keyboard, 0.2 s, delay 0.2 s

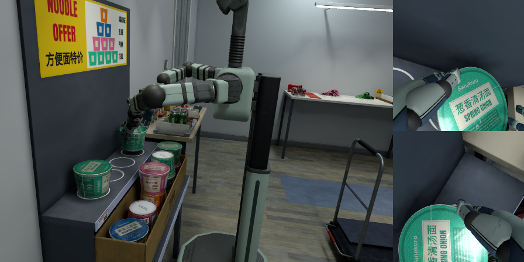R -283 421 1461, -53 47 -71, 2 84 54, 27, tips 50 78 70, 27 110 91, 4 125 90, -17 110 93. L -282 420 1398, 23 27 93, 68 -73 4, 29, tips 50 -79 70, 28 -117 85, 5 -125 91, -18 -111 92. Base. Camera 773, 2 29 96, 100 -7 0

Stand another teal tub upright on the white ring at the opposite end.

R> d1 r1 w1 e8 x2 L> a7 r1 w2 e8 x3 index 0 2 2
